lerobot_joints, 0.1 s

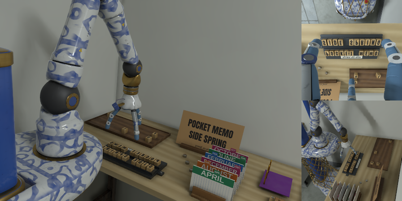R joints 2 13 -6 135 2 31 -69, 371 -43 163, 1 0 -100, 51 86 0, 142, tips 0 -82 147, 71 41 146, -71 41 146. Torso joints 590. Base. Camera -483 -601 611, 84 46 -30, 51 -86 10
{"j1.pos": 1.9, "j2.pos": 13.0, "j3.pos": -6.3, "j4.pos": 135.4, "j5.pos": 2.3, "j6.pos": 31.1, "j7.pos": -69.0, "grip.pos": 100, "thumb_x.pos": 0.0, "thumb_y.pos": -82.4, "thumb_z.pos": 146.8, "index_x.pos": 71.2, "index_y.pos": 40.9, "index_z.pos": 146.3, "middle_x.pos": -71.0, "middle_y.pos": 41.0, "middle_z.pos": 146.4, "t1.pos": 590.1, "forward.pos": 0.0, "left.pos": 0.0, "turn_left.pos": 0.0}

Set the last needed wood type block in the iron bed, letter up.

{"done": true}
